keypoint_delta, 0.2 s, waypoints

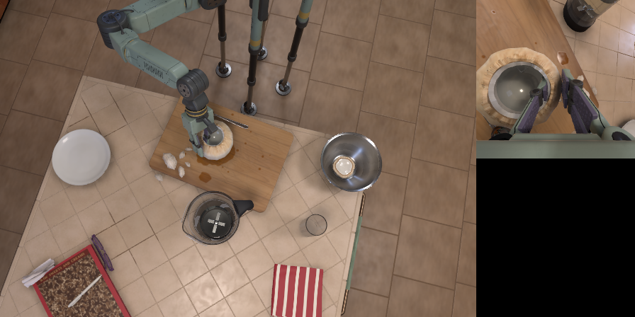R -110 1233 334, 5 86 -51, -76 -30 -57, 21. Camera 1335, 0 97 23, 100 0 0

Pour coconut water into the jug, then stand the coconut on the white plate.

R500500500493497494509503506
